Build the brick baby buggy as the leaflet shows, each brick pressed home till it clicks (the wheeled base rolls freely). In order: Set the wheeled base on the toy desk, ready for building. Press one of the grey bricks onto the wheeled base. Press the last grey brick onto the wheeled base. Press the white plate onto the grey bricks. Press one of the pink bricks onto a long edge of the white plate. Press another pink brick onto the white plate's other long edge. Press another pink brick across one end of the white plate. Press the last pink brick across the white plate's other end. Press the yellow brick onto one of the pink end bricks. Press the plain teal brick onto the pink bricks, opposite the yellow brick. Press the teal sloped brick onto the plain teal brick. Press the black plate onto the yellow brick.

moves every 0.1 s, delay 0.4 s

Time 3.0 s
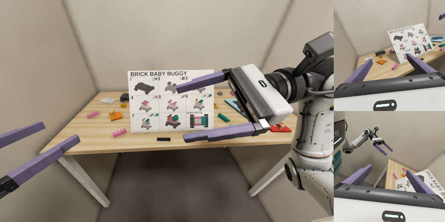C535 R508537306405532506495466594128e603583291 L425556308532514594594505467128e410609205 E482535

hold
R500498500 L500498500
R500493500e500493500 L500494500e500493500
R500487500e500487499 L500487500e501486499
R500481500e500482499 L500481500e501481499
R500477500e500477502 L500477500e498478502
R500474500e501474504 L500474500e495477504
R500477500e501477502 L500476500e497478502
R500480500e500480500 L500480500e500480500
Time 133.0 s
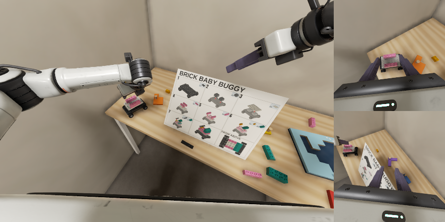C551 R562555348475577559592500539040e630525258 L453596362460577550577499563072e410540302 E502551

hold
hold
L500499501500499500500
L494491509503496497500
L481472526509488489500e487487493
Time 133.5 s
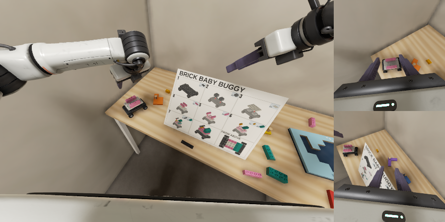C551 R562555348475577559592500539040e630525258 L453582362460577550577500563072e410531302 E502551

L463450543515479479500e477480487
L453437548519476475500e473479483
L456442538517480478500e478483485
L472464521511488487500e486492490
L490487507505495495500e495496496
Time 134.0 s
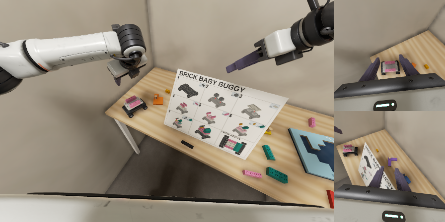C551 R562555348475577559592500539040e630525258 L449576367461577551571490570072e408528300 E502551

Le499499499
L500500500
L500500500
R504501500500502500488
R516505499500506500500
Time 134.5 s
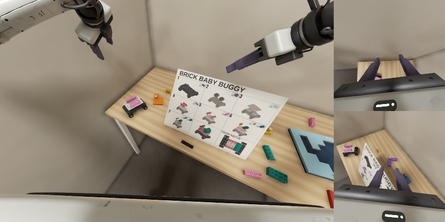C551 R562555348475577559592500539040e630525258 L432553383469575558539454580072e399521295 E502551

R530509497501509500500
R543513496501511500500
R550516495501512500500
R552517495501511500500
R552517495501511499500
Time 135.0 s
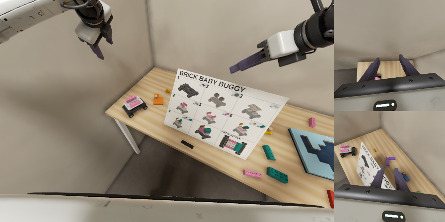C551 R567556348479577561594500533028e631525256 L432553383469575559539454580072e399521294 E502551

R553518495501511499500
R552518495501511500500
R552519494501511500500
R551519494501510500500
R551519495501510500500
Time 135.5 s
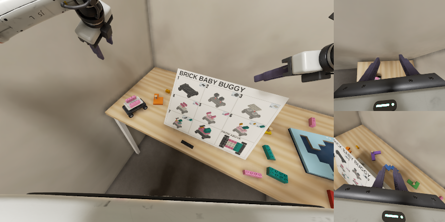C551 R594565345493575565599499512028e637531240 L432553383469575559539454580072e399521295 E502551

R551520495500510499500
R551521494500510499500
R551521494501510500500
R551520494501510500500
R551521495501510499500
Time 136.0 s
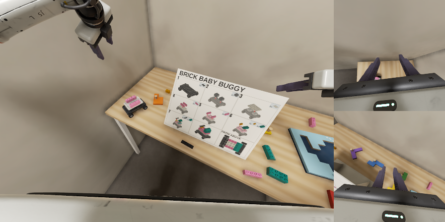C551 R623576342505574567600499493028e638534225 L432553383469575559539454580072e399521295 E502551

R550522495501510499500
R550522495501511499500
R549523495501511500500
R548524495501510500500
R549525495501510499500
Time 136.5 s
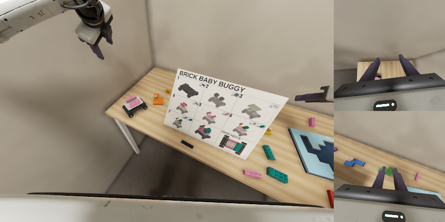C551 R651588339518573566597499474028e638534220 L432553383469575559539454580072e399521295 E502551

R549525496501510499500
R547527497501510500500
R545528498501510500500
R540528499501510499500e498506528 Le500500499
R532526501501508499500
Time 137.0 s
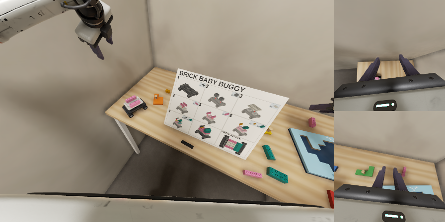C551 R679601336531572562590499456028e638535223 L432553383469575559539454580072e399521295 E502551

R522520504501506499500
R512516503500504500500
R505507502500502500500
R501502500
hold
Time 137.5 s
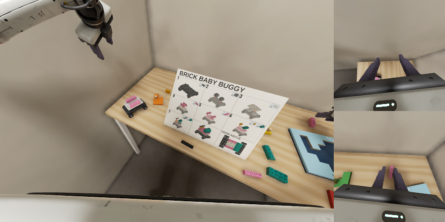C551 R700616336541571557581500441028e637538236 L432554383469575559539454580072e399521295 E502551

hold
R503509503500501500500
R506519505
R507523507
R507521507
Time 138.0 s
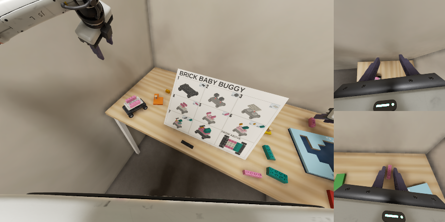C551 R702619336543571556579500439028e636540241 L432554383469575559539454580072e399521295 E502551

R505514506
R503508503
R501503501
hold
hold
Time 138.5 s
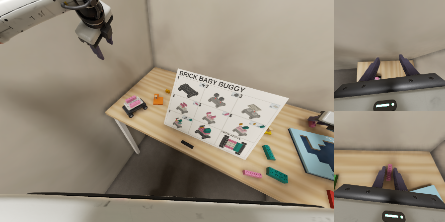C551 R705629339543571556579500439028e634546249 L432554383469575559539454580072e399521295 E502551

R500500500500500500472
hold
hold
hold
hold
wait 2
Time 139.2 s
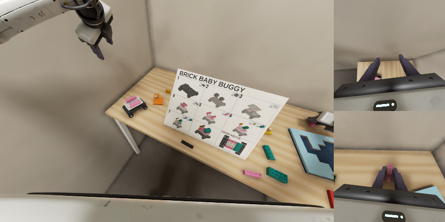C551 R706630340543571556579500439028e632549251 L432554383469575559539454580072e399521295 E502551

hold
R500490500
R499477500
R496465500500499500500
R493456501500497500500
R488451502500496500500
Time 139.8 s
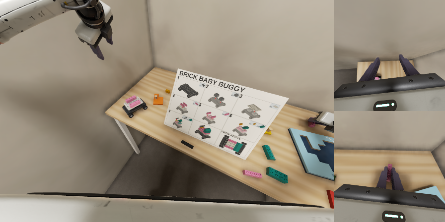C551 R706630340543571556579500439014e632549251 L432554383469575559539454580072e399521295 E502551

R483450503500495500500
R477452504500495500500
R473454505500495501500
R469457506500494501500
R464460506500493500500
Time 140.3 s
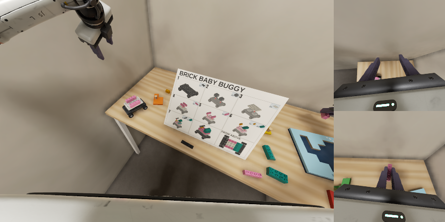C551 R702607340541571558582500442014e636539241 L432554383468575559539454580072e399521295 E502551

R461463506500493500500
R459466506500493500500
R456469507500493501500
R455471507500493501500
R453473508500493500500
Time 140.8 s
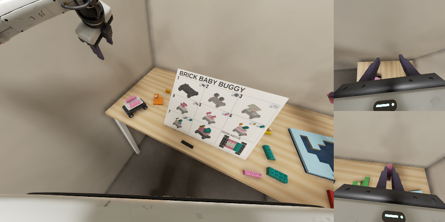C551 R685583343535571562587499452014e638535231 L432554383468575559539454580072e399521295 E502551

R451476508499492500500
R450478508499492501500
R450480508500493501500
R449482508500493500500
R448484507500492500500e499493512 Le500500499
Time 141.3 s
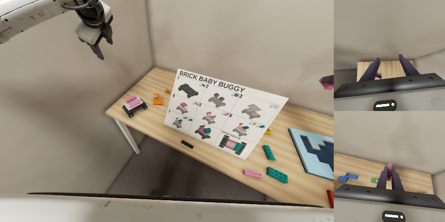C551 R660566347526570566593499463014e638534228 L432554383468575559539454580072e399521295 E502551

R447486508500492501500
R447486508500492501500
R446489508500492500500
R447491507500492500500
R446492507500492501500
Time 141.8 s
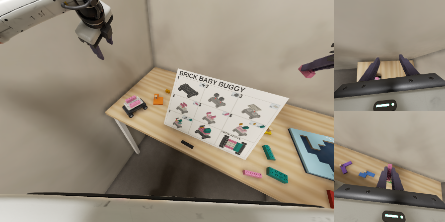C551 R631556351517571569597499477014e638531234 L432554383468575559539454580072e399521295 E502551

R446493507500492501500e492489524
R446494508500492500500e490487526
R445495508500492500500e489489527
R445497507500493500500e487489528
R446499507500493500500e485489528
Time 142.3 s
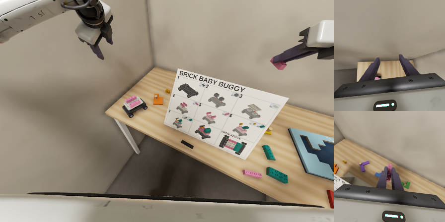C551 R601550355506571570600500492014e635527246 L432553383468575559539454580072e399521295 E502551

R446500507500492501500
R445501507500492501500
R445503507500492500500
R446504507501492500500
R446504507501492501500e476493526
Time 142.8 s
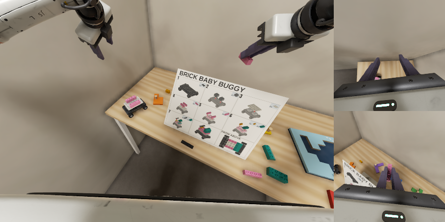C551 R571548359496571570600499506014e628520261 L432553383468575559539454580072e399521295 E502551

R446506507500492501500e473493526
R446508507500492500500e471496526
R447511507500492500500
R447511507501492500500
R447512506501492501500
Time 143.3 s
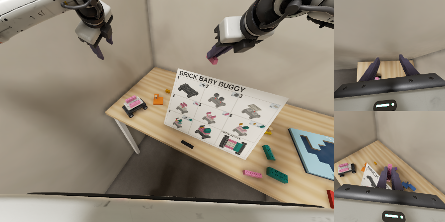C551 R541550363485571569598500521014e616517277 L432553383468575559539454580072e399521295 E502551

R448515506500492501500
R449517506500493500500e466505518
R449520506500493500500e465505516
R450521506501492500500
R452524505501492501500
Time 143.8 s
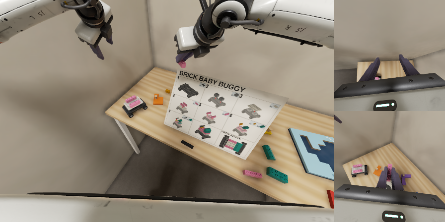C551 R511557367475571566594500535014e598517291 L432553383468575559539454580072e399520295 E502551

R454527505500492501500
R456531505500493500500
R459534505501493500500
R463538504501493500500
R467541504500493501500
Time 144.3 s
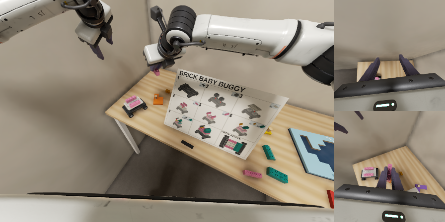C551 R484569370466571562588500548014e578522300 L432553383468575559539454580072e399521295 E502551

R474543503500494501500
R481542502501495500500
R488537502501496500500e488518498
R494531501
R497523500500499500500
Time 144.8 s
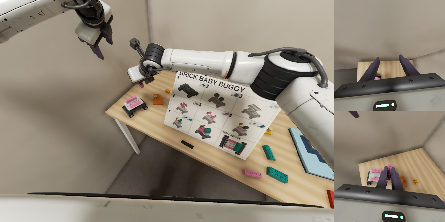C551 R462589372458571556581500559014e560534303 L432553383468575559539454580072e399521295 E502551

R499516500500499500500
R500508500500499500500
hold
hold
hold
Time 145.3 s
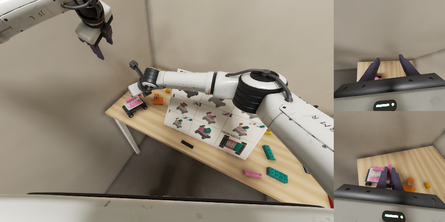C551 R457606373455571555578500563014e553544302 L432554383469575559539454580072e399521295 E502551

R502503502
R503506502
R502511501
R500513501
R498511499
R498506499
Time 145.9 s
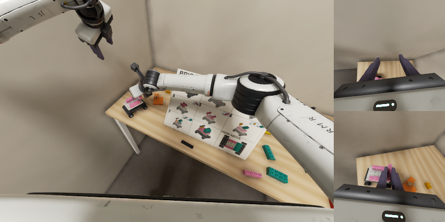C551 R458609373455571554577500564014e553546302 L432554383469575559539454580072e399521295 E502551

R499502500
hold
hold
hold
hold
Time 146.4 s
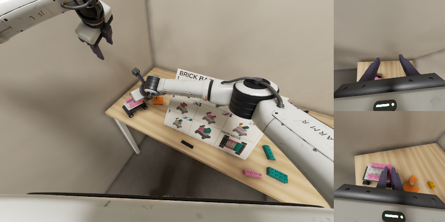C551 R457614373455571554577500564014e552549302 L432554383469575559539454580072e399521295 E502551

R501500499
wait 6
R499500500
hold
R499500499
hold
R500500500
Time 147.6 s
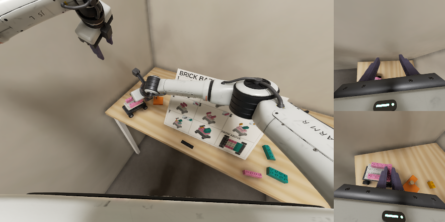C551 R458614373455571554577500564014e553549302 L432554383469575559539454580072e399521295 E502551

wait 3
R500501500
R500502500500500501500
R500503500
R500503500
R500505500499500499500
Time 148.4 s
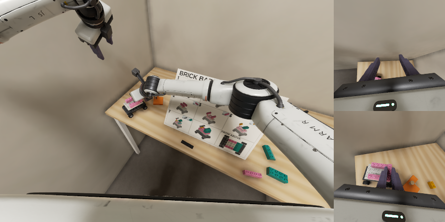C551 R457614373455571554577500564014e552549302 L432554383469575559539454580072e399521295 E502551

R501508499
R501512499498500498500
R502516499497501498500
R503516499497501498500
R503517499
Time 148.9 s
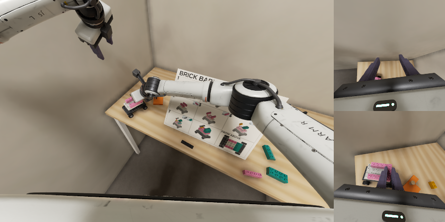C551 R457615373455571554577501564014e552550302 L432553383468575559539454580072e399521295 E502551

R503518499
R503517499
R502513499
R501509499499500499500
R501506499
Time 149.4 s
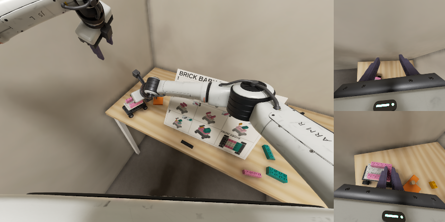C551 R457616373455571554577501564014e551550302 L432553383468574559539454580072e399521295 E502551

R501504500500500499500
R501503500
hold
hold
hold
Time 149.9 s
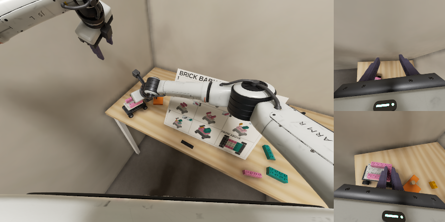C551 R457616373455571554577501564014e552550301 L432553383469575559539454580072e399521295 E502551

hold
R500503499
hold
R500501500500500500500
R500500500500500500510
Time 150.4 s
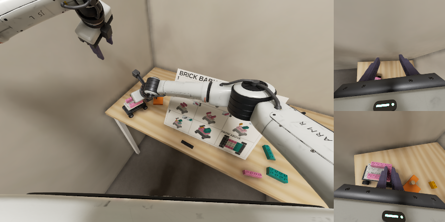C551 R457616373455571554577500564014e552550301 L432553383469575559539454580072e399521295 E502551

R500500500500500500509
hold
hold
hold
hold
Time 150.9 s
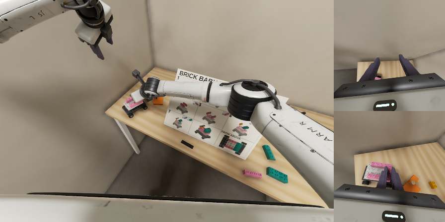C551 R457616373455571554577500564014e552550301 L432553383469575559539454580072e399521295 E502551

R500495500
R500485500
R503475496
R508468490
R514465483e525476504
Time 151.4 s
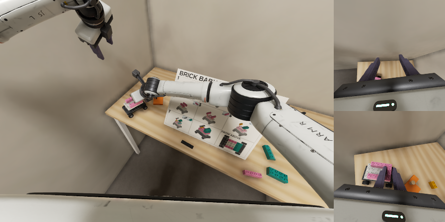C551 R457616373455571554577500564023e552550301 L432553383469575559539454580072e399521295 E502551

R520466477e532476502
R524470472e534478500
R525472470
R526474469
R526474469
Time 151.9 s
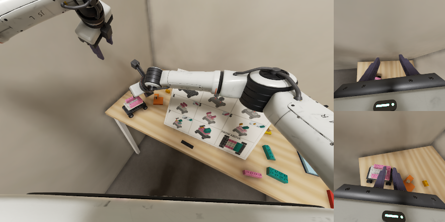C551 R461601368455571554577500564023e559542303 L432554383469575559539454580072e399521294 E502551

R522478473
R517484479
R511490486
hold
hold
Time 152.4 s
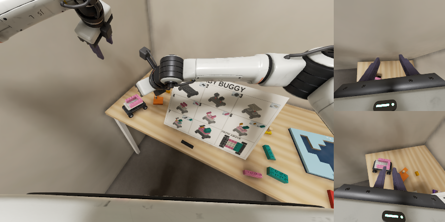C551 R474585352455571555577500564023e578531301 L432553383469575559539454580072e399520295 E502551

R500501500
hold
R500500500 B499500496
B495500484
B490500468
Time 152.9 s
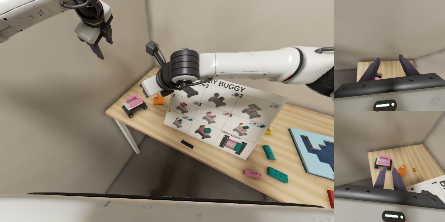C551 R480580346455571554577500564023e584528299 L432553383469575559539454580072e399520295 E502551

R502499499 L502499499 B485501453
L503499500 B481501442
B479501435
B478501433
L500500500500501500500 B479501435
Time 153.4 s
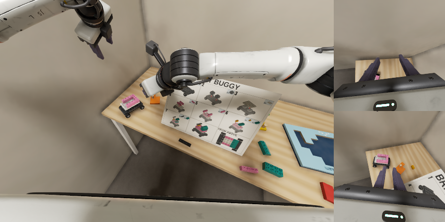C551 R480580346455571554577500564023e585528299 L432553383469575558539454580072e399520294 E502551

R500500500 B482501442
B485501453
L499500500 B489501467
R499501500 L498500500 B495500483
R498501500 L498500500
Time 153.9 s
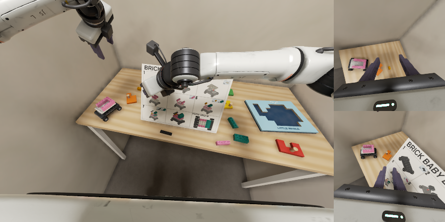C551 R480580346455571554577500564023e585528299 L432553384469575559540454580072e399520295 E502551

L498501501
L499501500
hold
hold
L500500500500499500500
